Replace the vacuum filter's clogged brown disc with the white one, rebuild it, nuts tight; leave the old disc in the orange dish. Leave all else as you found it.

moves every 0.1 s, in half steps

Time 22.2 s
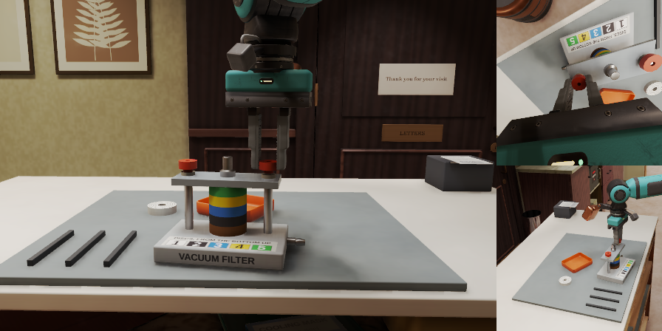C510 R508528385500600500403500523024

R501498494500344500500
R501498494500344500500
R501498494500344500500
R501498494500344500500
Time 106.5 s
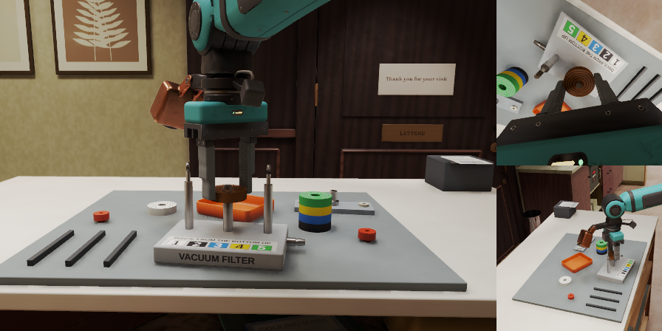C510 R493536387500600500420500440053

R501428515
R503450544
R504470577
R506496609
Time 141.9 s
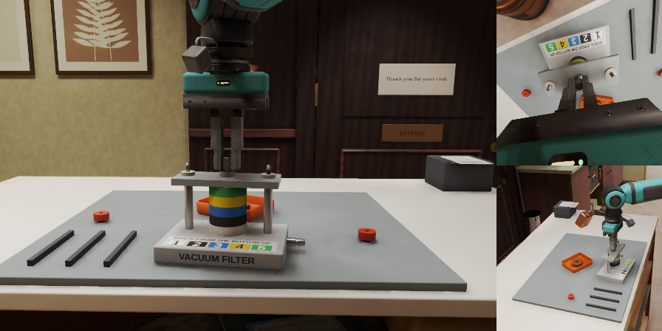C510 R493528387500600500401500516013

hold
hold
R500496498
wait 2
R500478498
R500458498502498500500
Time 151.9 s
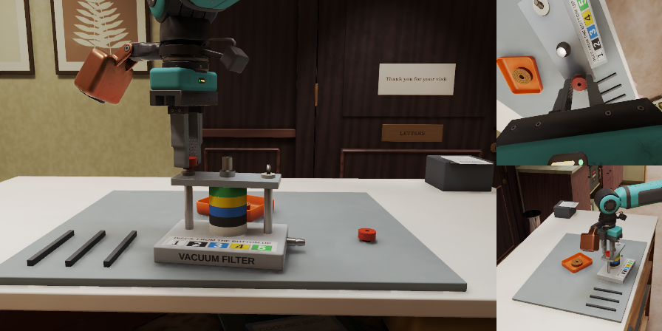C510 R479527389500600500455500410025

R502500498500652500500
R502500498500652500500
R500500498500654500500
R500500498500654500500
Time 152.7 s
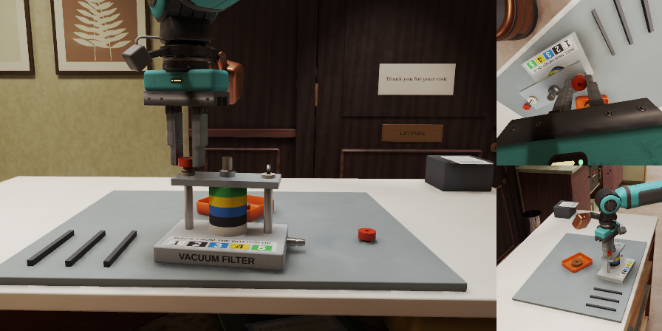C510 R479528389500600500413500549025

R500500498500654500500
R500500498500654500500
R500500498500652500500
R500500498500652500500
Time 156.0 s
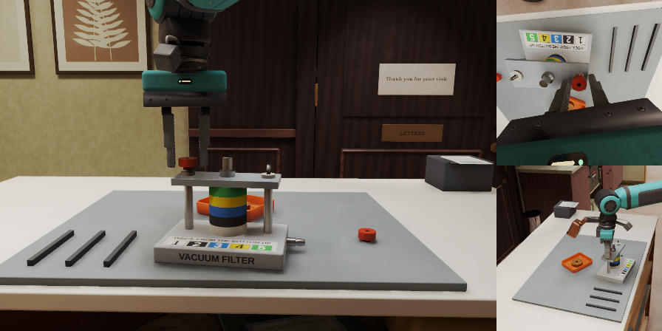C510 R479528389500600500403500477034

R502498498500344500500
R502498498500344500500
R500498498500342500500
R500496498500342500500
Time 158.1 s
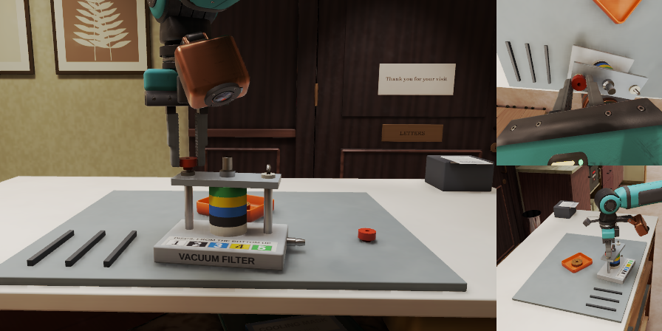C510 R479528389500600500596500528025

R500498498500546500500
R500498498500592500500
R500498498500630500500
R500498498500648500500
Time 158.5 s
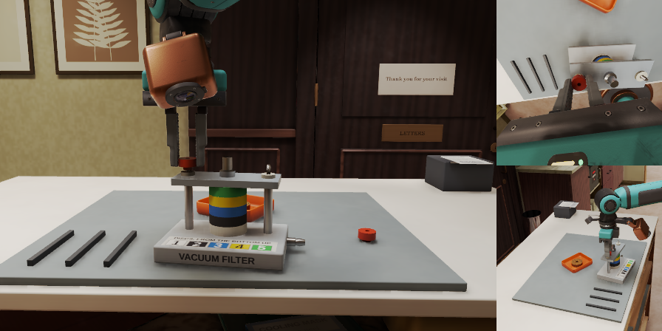C510 R479528389500600500600500493025

R502498498500654500500
R502498498500656500500
R502498498500656500500
R502498498500656500500
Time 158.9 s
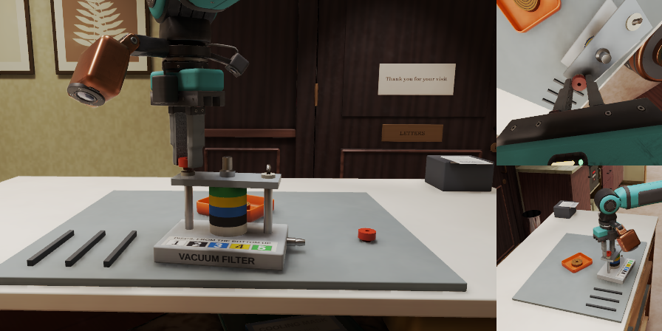C510 R479528389500600499563500422024

R502498498502656500500
R502498498502656500500
R502498498500656500500
R502498498500656500500
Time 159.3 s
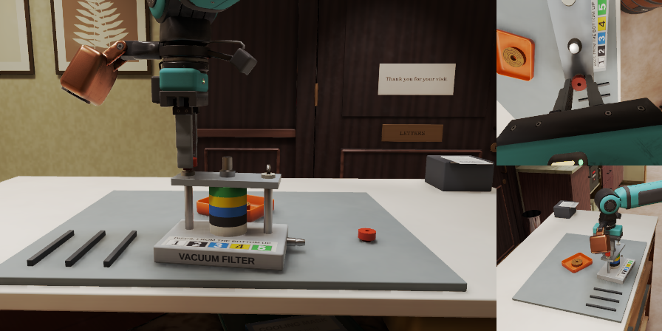C510 R479528389500600500495500400024

R502498498500658500500
R502498498500658500500
R502498498500658500500
R500498498500656500500
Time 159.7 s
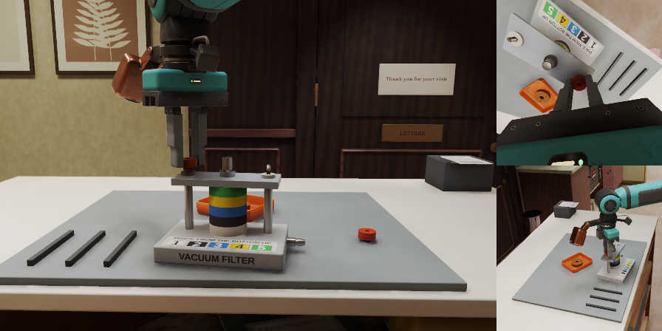C510 R479528389500600500417500445024

R500498498500656500500
R500498498500656500500
R500498498500656500500
R502498498500656500500
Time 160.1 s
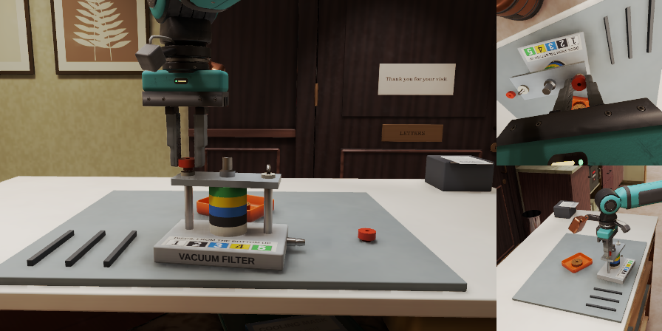C510 R479528389500600500403500524024

R502498498500656500500
R502498498500658500500
R500498498500658500500
R500498498500658500500
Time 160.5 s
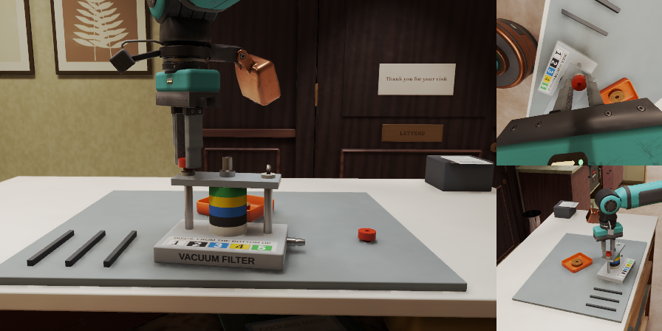C510 R479528389500600500453500588024

R500498498500656500500
R500498498500656500500
R500498498500656500500
R500498498500648500500
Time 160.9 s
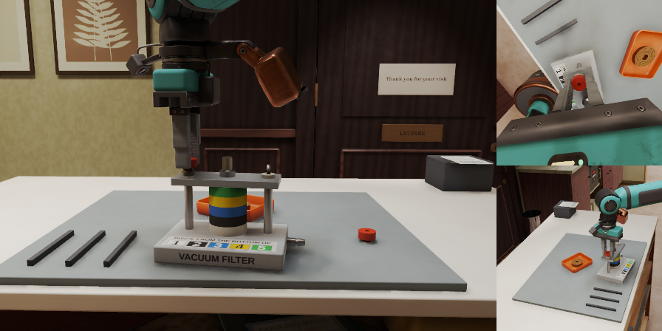C510 R479528389500600500534500594024

R500498498500610500500
R500498498500566500500
hold
hold
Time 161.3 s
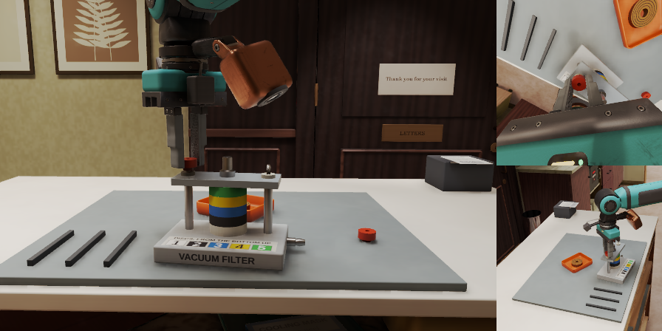C510 R479528389500600500573500568024

hold
hold
R500498498500500500510
hold
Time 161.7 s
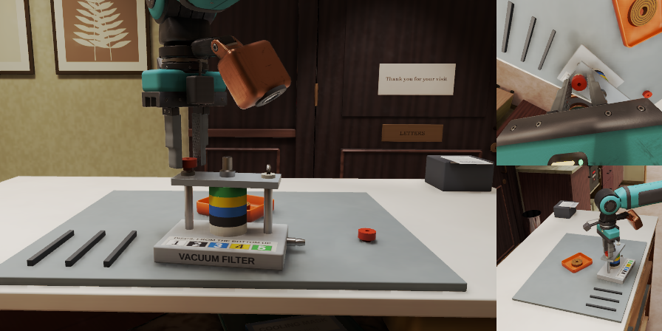C510 R479528389500600500574500567034

hold
hold
R502498498500492500500
R502498498500454500500
R502498498500408500500
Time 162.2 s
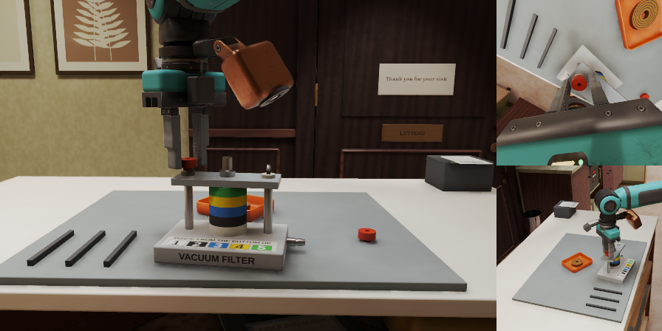C510 R479528389500600500567500574034

R500498498500370500500
R500496498500352500500
R500496498500346500500
R500498498500344500500
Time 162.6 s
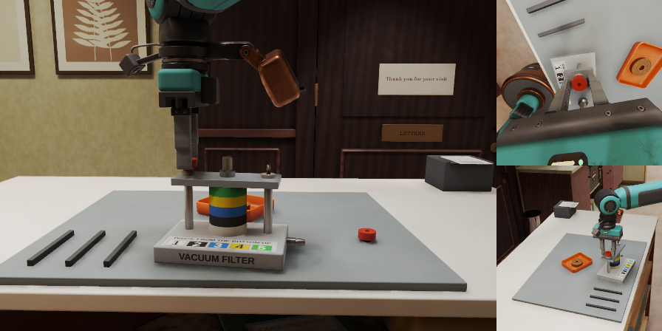C510 R479528389500600500507500600034

R502498498500344500500
R502498498500344500500
R502498498502344500500
R500496498502342502500
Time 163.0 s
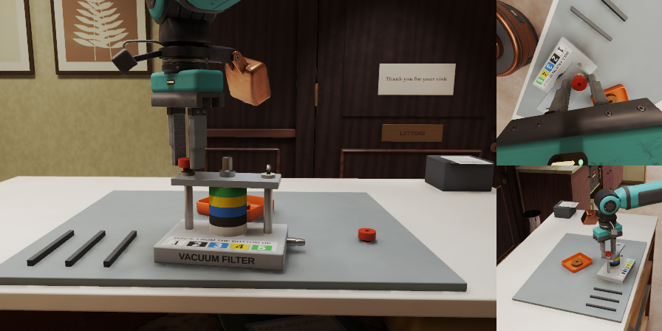C510 R479528389501600500424501565034

R500496498502342502500
R500496498500344500500
R500498498500344500500
R500498498500344500500
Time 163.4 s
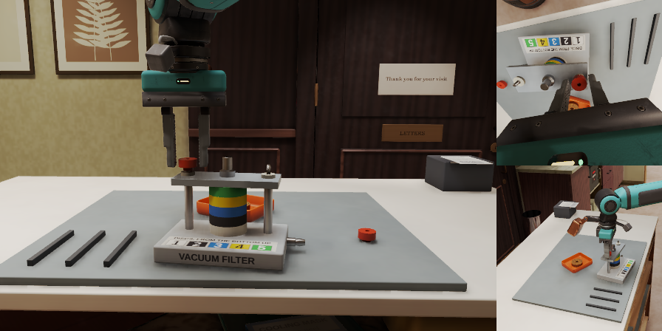C510 R479528389500600500401500487034

R502498498500344500500
R502498498500344502500
R502498498500344502500
R500498498500344502500
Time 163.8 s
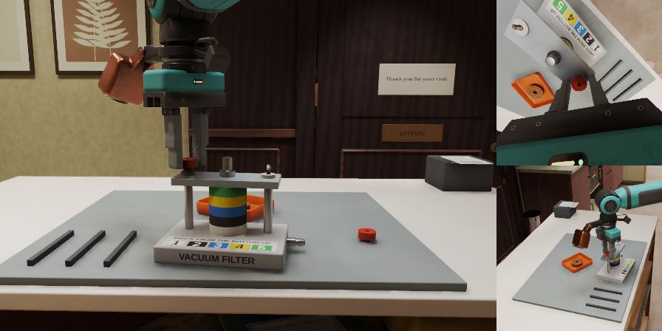C510 R479528389500600500443500418034

R500498498500342500500
R500498498500342500500
R500498498500342500500
R502498498498344500500
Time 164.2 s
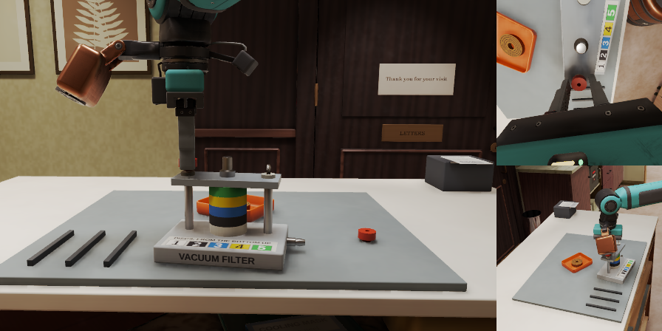C510 R479528389500600500522500403034

R502498498498344500500
R502498498500344500500
R500498500500344500500
R500496498500344500500
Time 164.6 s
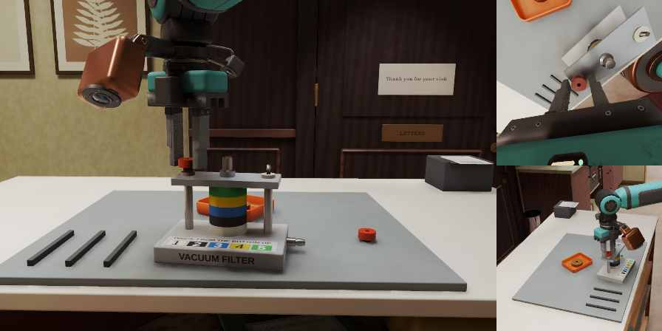C510 R479528389499600500587501451034

R500496498500344498500
R500498498500352498500
R500498498500390498500
R500498498500434500500
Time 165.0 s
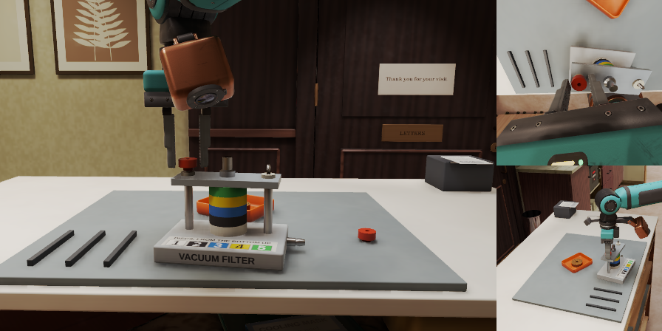C510 R479528389500600500598500521034

hold
R502498498500492500466
hold
hold
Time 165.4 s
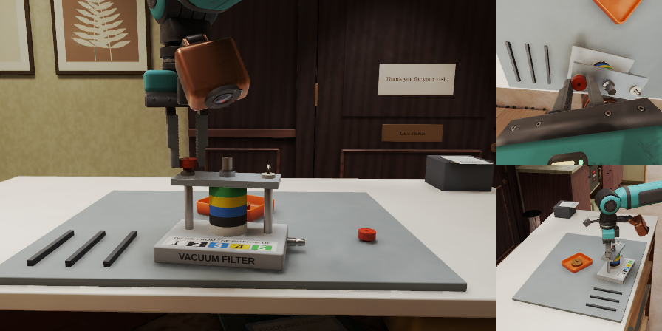C510 R479528389500600500596500528026

hold
R500498498500508500500
R500498498500546500500
R500498498500592500500
R500498498500630500500
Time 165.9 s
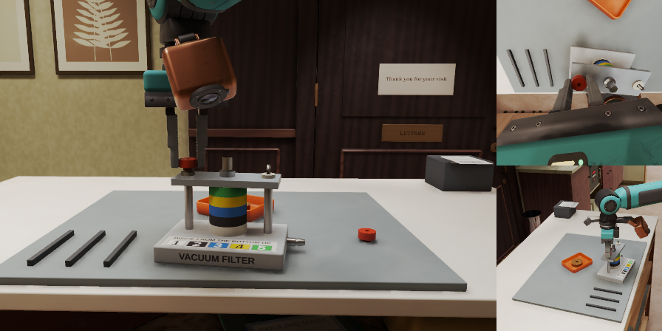C510 R479528389500600500599500511026

R500498498500648500500
R502498498500654500500
R502498498500656500500
R502498498500656500500
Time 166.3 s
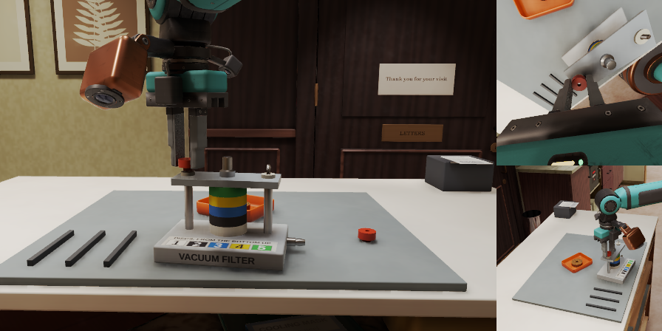C510 R479528389500600500577500437026

R502498498500656500500
R500498498500656500500
R500498498500656500500
R500498498500656500500
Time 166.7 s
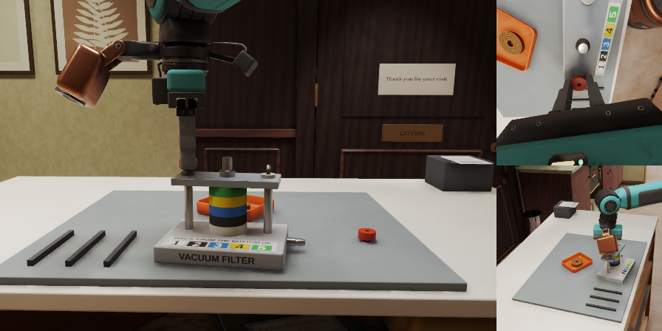C510 R479528389500600500506500400026

R500498498500656500500
R502498498500656500500
R502498498500658502500
R502498498500658502500
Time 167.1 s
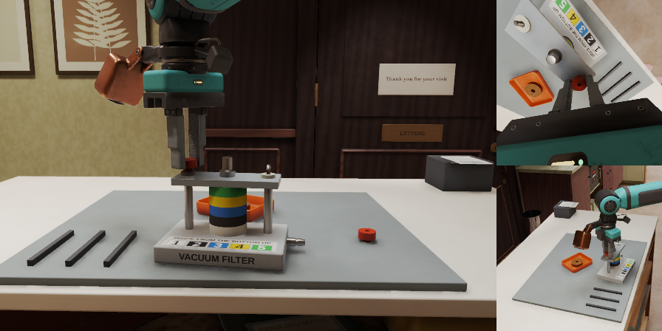C510 R479528389500600500430500429026

R502498498500658500500
R500498498500656500500
R500498498500656500500
R500498498500656500500
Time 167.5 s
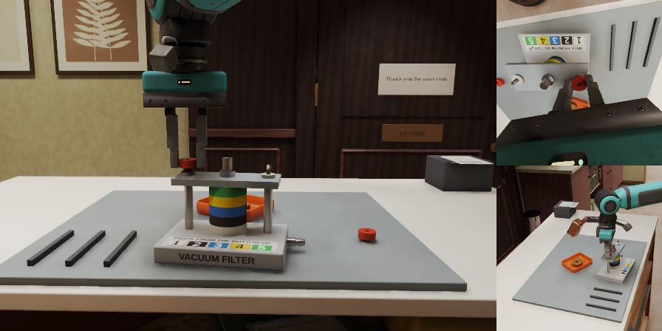C510 R479528389500600500400500504026

R500498498502656500500
R500498498502656500500
R500498498500656500500
R500498498500658500500
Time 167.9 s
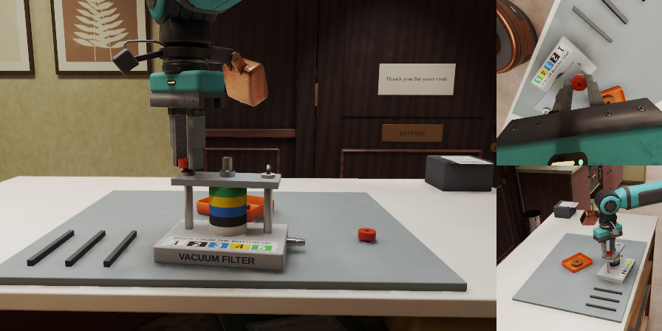C510 R479528389500600500436500576026

R502498498500658500500
R500498498500658500500
R500498498500656500500
R500498498500656500500
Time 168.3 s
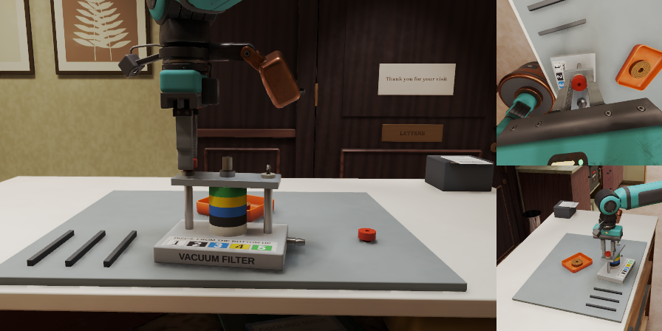C510 R479528389500600500514500599026

R500498498500648500500
R500498498500610500500
R500498498500566500500
hold
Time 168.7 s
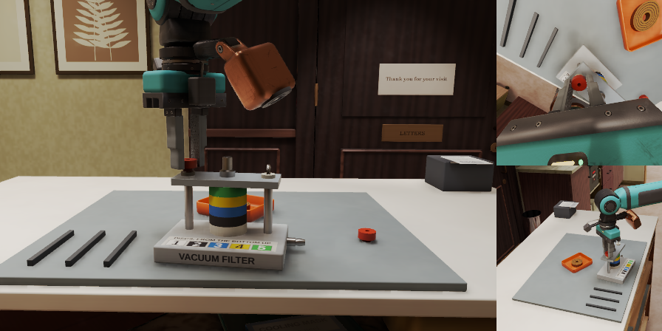C510 R479528389500600500571500570026

hold
hold
hold
R500498498500500500510
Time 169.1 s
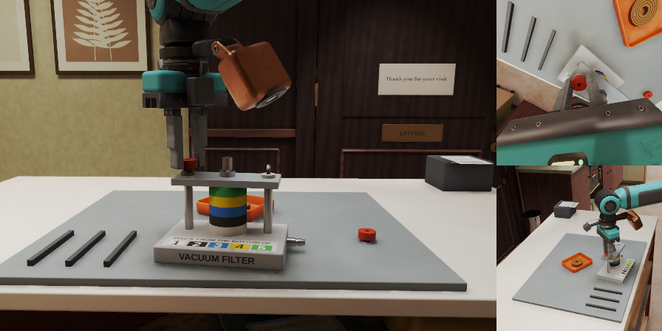C510 R479528389500600500574500567026

R500498498500500500508
hold
R502496498
R502496498500492500500
R502496498500454500500
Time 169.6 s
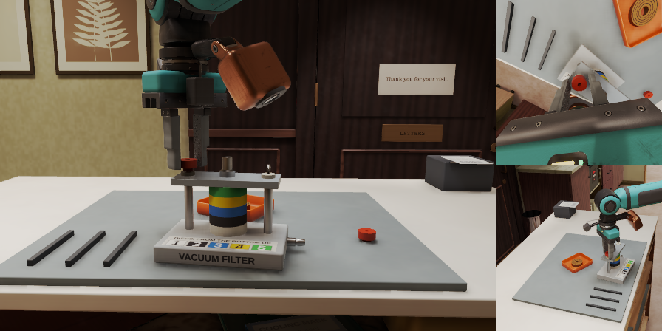C510 R479528389500600500574500567034

R502498498500408500500
R500498498500370500500
R500498498500352500500
R500498498502346500500
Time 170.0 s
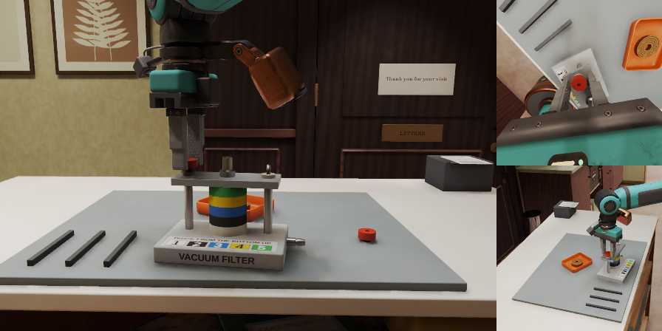C510 R479528389500600499537501593034

R500496498502344500500
R500496498502344500500
R500496498500342500500
R500498498500344500500
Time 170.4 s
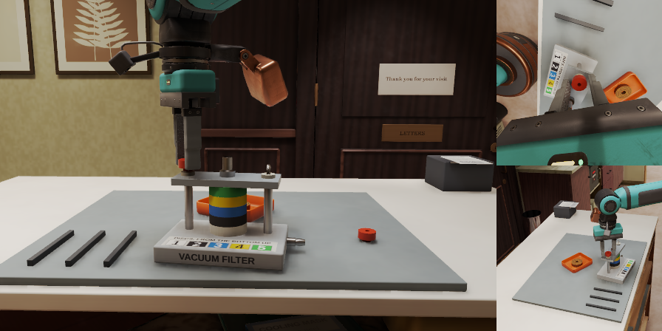C510 R479528389500600500448500585034

R502498498500342500500
R502498498502344500500
R502498498502344500500
R500498498500344502500
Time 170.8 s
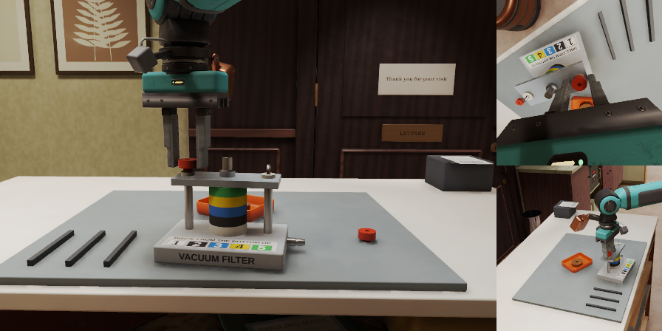C510 R479528389500600500402500518034

R500498498500344500500
R500498498500344500500
R502498498500344500500
R502496498500344502500
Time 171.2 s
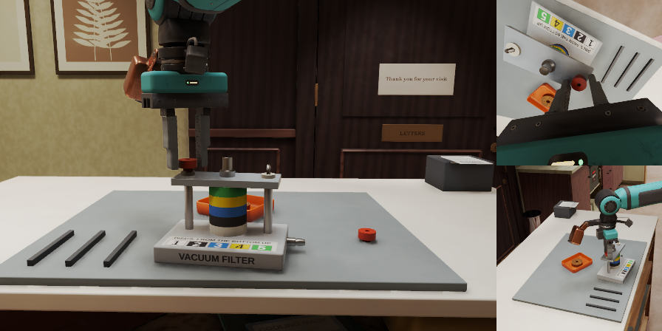C510 R479528389501600500420501440034

R502498498500342502500
R500498498500342502500
R500498498500342500500
R500498498500344500500
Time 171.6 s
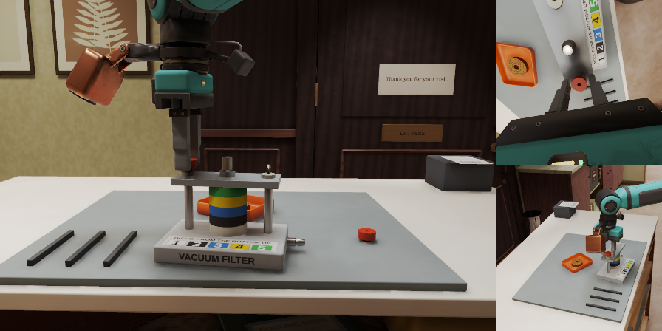C510 R479528389500600500491500400034

R500498498498344500500
R502498498498344500500
R502496498498344500500
R502496498500344500500
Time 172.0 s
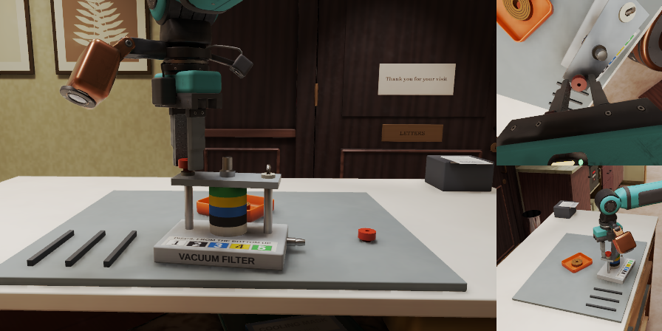C510 R479528389500600500568500426034

R500496498500344500500
R500498498500344500500
R500498500500350498500
R500498500500390498500
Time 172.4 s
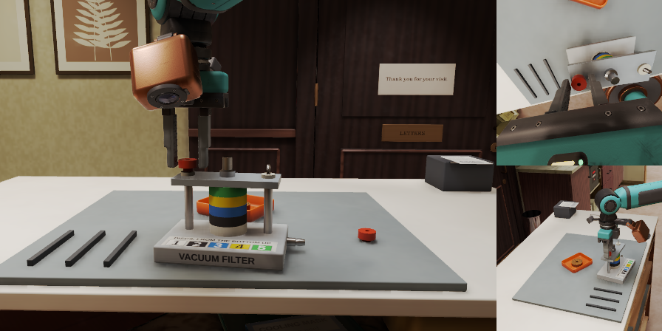C510 R479528389500600500600500500034

R500498498500434498500
hold
R500498498500492500466
hold
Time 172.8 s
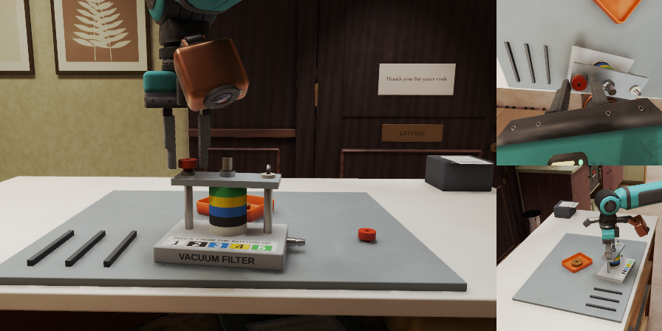C510 R479528389500600500596500528026

hold
hold
R500498498500508500500
R500498498500546500500
